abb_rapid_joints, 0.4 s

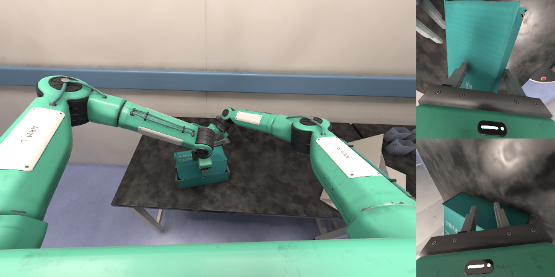R joints 72 13 -103 49 133 -65 4, 661 -8 64, -31 59 -75, 14 -75 -65, 35. L joints 91 15 -117 107 71 -68 18, 508 11 133, 20 4 -98, -97 -16 -20, 76. Torso joints 740. Base. Head -1 49. Camera 135 -2 728, 66 -2 -75, -3 -100 0
T_ROB_R: MoveAbsJ [72.0,13.5,-102.6,49.3,132.8,-65.0,3.6], vmax, fine, tool0;
T_ROB_R: g_MoveTo 34.8;
T_ROB_L: MoveAbsJ [91.3,15.1,-116.6,107.1,70.7,-67.9,17.8], vmax, fine, tool0;
T_ROB_L: g_MoveTo 75.8;
Set_torso [740.5];
Set_base [0.0,0.0,0.0];
Set_head [-1.5,48.7];

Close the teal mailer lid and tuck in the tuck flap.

T_ROB_R: MoveAbsJ [71.7,13.0,-102.5,48.2,132.9,-65.5,3.2], vmax, fine, tool0;
T_ROB_L: MoveAbsJ [87.7,15.6,-115.7,103.2,77.0,-65.9,11.6], vmax, fine, tool0;
T_ROB_L: g_MoveTo 75.0;
Set_torso [739.5];
Set_base [-0.1,-0.1,0.0];
